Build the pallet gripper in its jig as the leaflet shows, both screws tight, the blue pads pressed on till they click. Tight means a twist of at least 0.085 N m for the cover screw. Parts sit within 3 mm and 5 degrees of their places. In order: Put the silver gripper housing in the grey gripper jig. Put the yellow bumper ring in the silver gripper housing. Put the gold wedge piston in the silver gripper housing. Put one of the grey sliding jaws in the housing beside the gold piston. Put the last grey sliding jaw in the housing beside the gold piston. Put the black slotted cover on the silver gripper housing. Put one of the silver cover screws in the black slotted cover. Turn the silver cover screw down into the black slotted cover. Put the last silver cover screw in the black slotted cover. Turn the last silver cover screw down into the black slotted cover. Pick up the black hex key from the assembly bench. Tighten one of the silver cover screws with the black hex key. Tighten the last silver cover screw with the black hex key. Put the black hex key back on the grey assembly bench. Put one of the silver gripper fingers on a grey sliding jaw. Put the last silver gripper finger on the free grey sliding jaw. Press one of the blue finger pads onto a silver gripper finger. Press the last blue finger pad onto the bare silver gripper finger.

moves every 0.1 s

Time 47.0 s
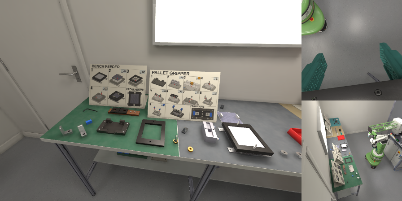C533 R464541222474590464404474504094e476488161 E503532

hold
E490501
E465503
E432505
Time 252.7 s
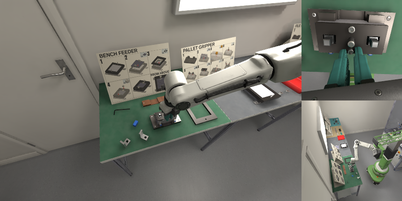C551 R525623325500600500580500559014e599524306 E478550

R503500503500443500486e495485502
R501499502500464500500
R501499501500487500500
hold
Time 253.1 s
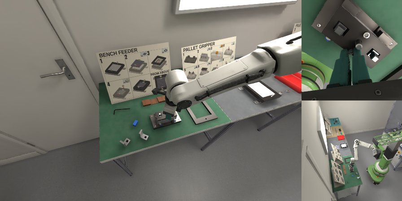C551 R526623326500600500538500592009e597519307 E478550

R500499500500500500500
hold
R500499500500504500500
R499499499500525500500
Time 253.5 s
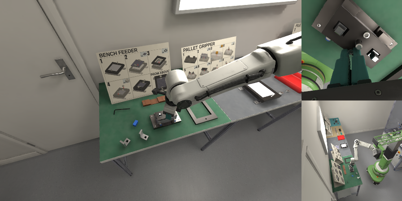C551 R526623326500600500540500592008e597520307 E478550

R498499497500547500500e506510498
R497499497500558500500
R496499498500560500500
R496499498500561500500e504515498
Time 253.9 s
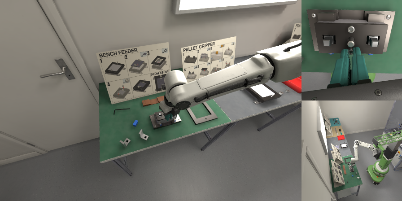C551 R525623325500600500592500538008e599526306 E478550

R495499499500561500500
R495499500500561500500
R496499501500556500514
R497499501500536500506
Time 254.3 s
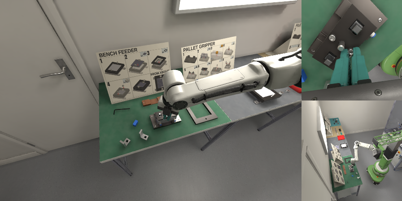C551 R523623325500600500589500454008e601533305 E478550

hold
R500500500500502500500
hold
hold
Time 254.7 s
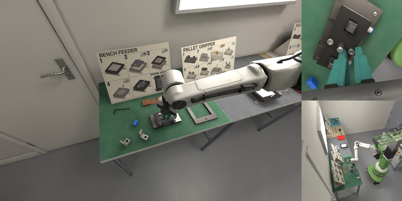C551 R523623325500600500583500444014e601534305 E478550

hold
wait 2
R501499499500475500500e498489502
R503499498500451500500
R505499499500440500500
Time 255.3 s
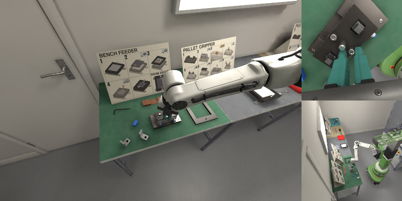C551 R523623325501600500597499475014e600531306 E478550

R505500500500440501500e498482502
R505500501500439501500e497480502
R504499502500439500500e496483502
R503499503500439500500e493482503
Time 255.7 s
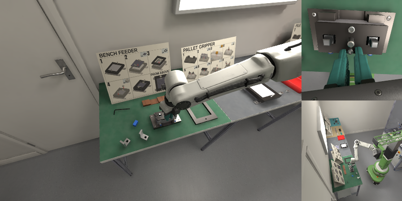C551 R525622326500600500580500560014e599523306 E478550

R503500502500444500486
R502499502500464500500
R501501500500486500500
hold
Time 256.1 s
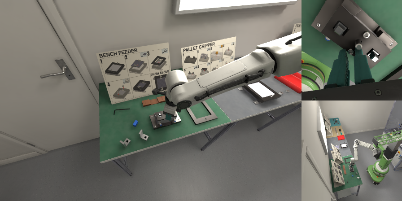C551 R526623326500600500538500593012e597520307 E478550

hold
hold
R500499500500505500500
R499499499500525500500
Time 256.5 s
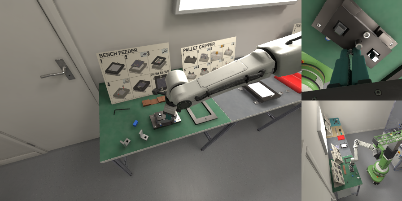C551 R526623326500600500540500592009e597520307 E478550

R498499498500547500500
R497499497500558500500e505513498
R496499498500561500500
R495499499500561500500
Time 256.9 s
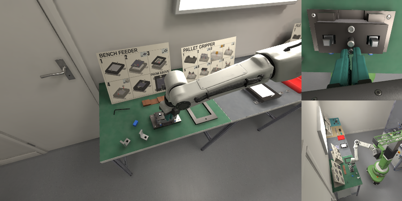C551 R525623325500600500592500538009e599525306 E478550

R495499500500557500515
R497499499500536500505
R499499499500514500500
hold
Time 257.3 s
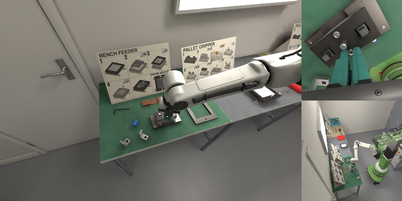C551 R524623325500600500599500485014e600531305 E478550

hold
hold
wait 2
R497488501500502500500e497490502
R491477503500505500504
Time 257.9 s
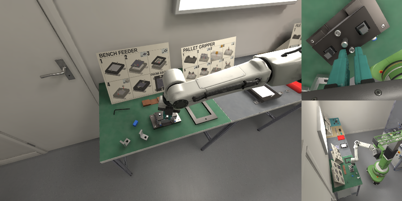C551 R523620325500600500598500482014e600529306 E478550

R476478508501513500500
R462488513500522500500
R452496517500527500500
R449499519500530500500e453508515
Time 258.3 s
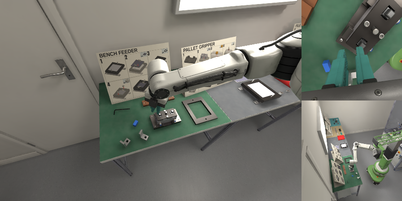C551 R506615331500600500588500452018e588529311 E478550

R448499518500531500500
R447499518500531500500
R447499518501530500500
R447500519501530500500
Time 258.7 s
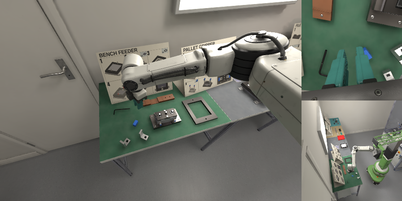C551 R484615339501600500558500418018e566533315 E478550

R448500519501531500500e443505500
R449502518500530501500
R453509517501527501500
R461520514501523500500
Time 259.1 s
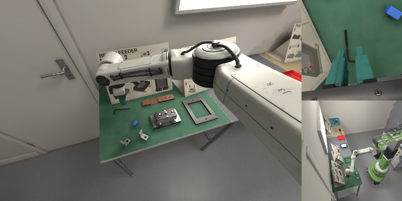C551 R463618346500600499519499402018e542537313 E478550

R476528509501514500500
R490531504501506500500
R499526502
R500518501e495506497
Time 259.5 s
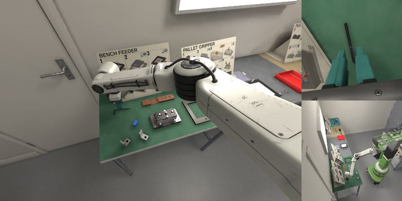C551 R458629347501600500510500400018e531545309 E478550

R501509501e499502499
hold
hold
hold
hold
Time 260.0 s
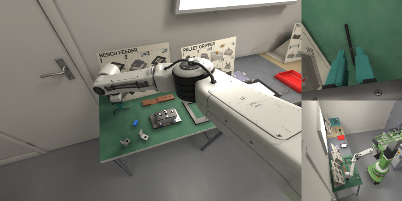C551 R459631348500600500510500400018e531546309 E478550

R494508500
R490515500
R491517499
R497513500
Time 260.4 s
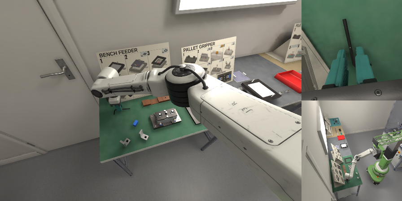C551 R456636348501600500510500401018e525549306 E478550

R499508500
hold
hold
R500500500500500500482
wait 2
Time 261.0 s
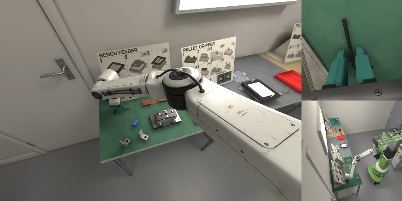C551 R455638348501600500510500401018e524551305 E478550

hold
hold
hold
hold
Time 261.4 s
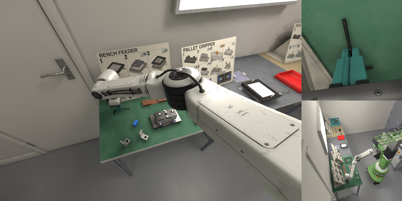C551 R455638348501600500510500401005e524551305 E478550

hold
R500486500
R500471500
R500460500500499501500e512475511
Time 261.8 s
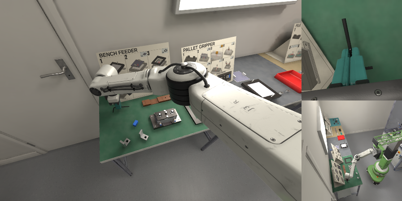C551 R455630348500600500510500401005e526548307 E478550

R501457499499497500500e513472509
R502461497500489500500e512476509
R502470495500481500500e510482507
R503483494499474500500e509489504
